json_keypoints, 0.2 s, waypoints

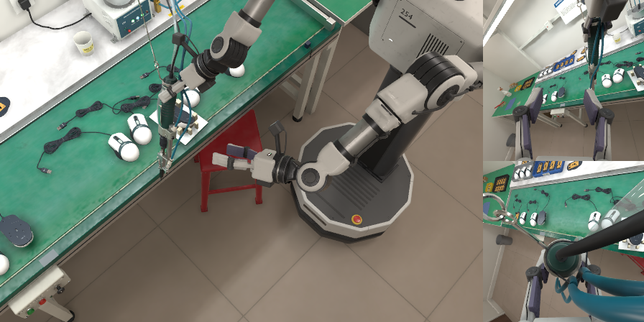R 717 -355 483, 53 -44 -73, -85 -27 -45, 38. L 752 -115 523, 38 -89 -25, -77 -16 -62, 63. Camera 1113 252 1532, -33 -29 -90, -71 70 4
{"right": {"points": [653.6, -302.5, 570.1, 741.7, -347.1, 496.0, 692.5, -362.9, 469.7]}, "left": {"points": [706.0, -8.0, 553.3, 720.3, -121.2, 497.8, 783.7, -108.2, 549.0]}}

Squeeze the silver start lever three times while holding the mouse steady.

{"right": {"points": [659.9, -268.2, 586.4, 750.7, -303.6, 512.2, 711.4, -317.1, 486.6]}, "left": {"points": [705.9, -7.4, 553.2, 720.3, -120.6, 497.9, 783.7, -107.6, 549.1]}}
